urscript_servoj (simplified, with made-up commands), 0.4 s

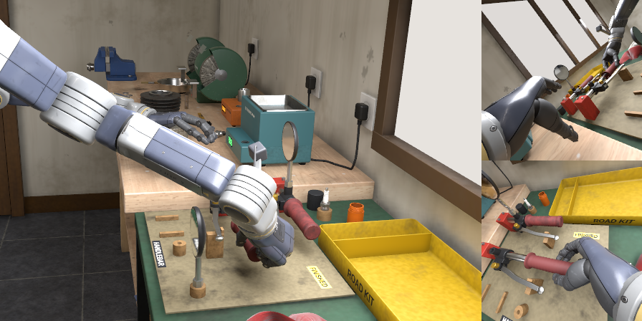R joints -19 53 92 58 -13 -75 -23, 587 -186 61, -7 75 -66, 92 -21 -34, 25, tips 15 25 124, 24 67 125, 7 64 125, -10 43 56, -22 42 51. L joints 44 42 -62 45 -50 59 74, 612 163 125, 39 -59 -71, -39 59 -71, 96, tips 15 12 123, 21 -106 124, 4 -106 125, -13 -107 122, -28 -104 102. Torso joints 718. Base. Camera 110 -1009 544, 45 83 -32, 89 -46 4
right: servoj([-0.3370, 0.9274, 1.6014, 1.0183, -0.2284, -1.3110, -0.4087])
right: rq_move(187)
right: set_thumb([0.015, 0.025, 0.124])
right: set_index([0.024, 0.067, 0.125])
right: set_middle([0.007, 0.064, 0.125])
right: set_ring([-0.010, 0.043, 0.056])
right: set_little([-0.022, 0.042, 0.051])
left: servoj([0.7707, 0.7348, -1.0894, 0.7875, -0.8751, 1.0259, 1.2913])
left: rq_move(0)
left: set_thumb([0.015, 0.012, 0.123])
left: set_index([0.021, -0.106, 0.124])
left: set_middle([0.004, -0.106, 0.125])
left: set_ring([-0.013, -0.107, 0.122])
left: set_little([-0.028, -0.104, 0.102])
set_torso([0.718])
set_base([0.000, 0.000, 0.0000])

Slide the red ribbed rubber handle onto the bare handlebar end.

right: servoj([-0.4448, 0.9482, 1.6339, 1.0083, -0.2430, -1.2248, -0.3487])
right: rq_move(228)
right: set_thumb([0.017, 0.037, 0.121])
right: set_index([0.023, 0.059, 0.124])
right: set_middle([0.006, 0.059, 0.123])
left: servoj([0.7696, 0.7350, -1.0889, 0.7859, -0.8744, 1.0262, 1.2902])
set_base([0.000, 0.000, 0.0003])
